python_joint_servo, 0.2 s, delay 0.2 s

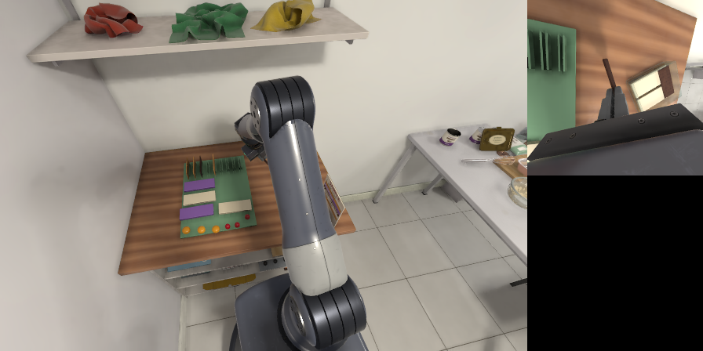R joints -3 51 74 -25 44 0, 633 -35 97, 23 -29 -93, 30 -89 35, 3. Torso joints 510. Base. Head -16 50. Camera 16 133 741, 62 -17 -77, -27 -96 0
arm.servo_j([-0.053, 0.895, 1.300, -0.444, 0.765, 0.002])
arm.gripper.move(0.003)
torso.move(0.510)
base.move(0.000, 0.000, 0.000)
head.move(-0.271, 0.871)

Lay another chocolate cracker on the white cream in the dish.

arm.servo_j([0.133, 0.845, 1.455, -0.582, 0.579, -0.125])
arm.gripper.move(0.006)
head.move(-0.270, 0.871)
